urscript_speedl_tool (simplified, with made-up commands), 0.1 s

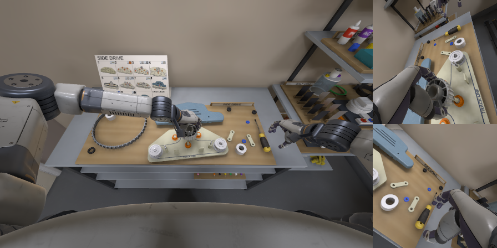R 399 526 299, 0 100 0, -10 0 100, 64, tips 15 7 124, 24 86 125, 6 86 125, -10 40 66, -22 39 59. L 14 539 345, 0 100 0, -87 0 -50, 69, tips 15 -5 125, 24 -88 125, 7 -89 125, -10 -42 56, -22 -42 51. Base. Head 0 54. Camera 675, 0 81 58, 100 0 0

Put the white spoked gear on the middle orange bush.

right: speedl(in_tool([0.000, 0.000, 0.000, 0.00, 0.00, 0.00]), a=5)
right: rq_move(86)
right: set_thumb([0.000, 0.000, 0.000])
right: set_index([0.000, 0.000, 0.000])
right: set_middle([0.000, 0.000, 0.000])
right: set_ring([0.000, 0.000, 0.000])
right: set_little([0.000, 0.000, 0.000])
left: speedl(in_tool([0.051, 0.042, 0.074, 0.00, 0.00, 0.00]), a=5)
left: rq_move(110)
left: set_thumb([0.000, 0.000, 0.000])
left: set_index([0.000, 0.000, 0.000])
left: set_middle([0.000, 0.000, 0.000])
left: set_ring([0.000, 0.000, 0.000])
left: set_little([0.000, 0.000, 0.000])
set_base([0.000, 0.000, 0.00])
set_head([0.00, 0.00])
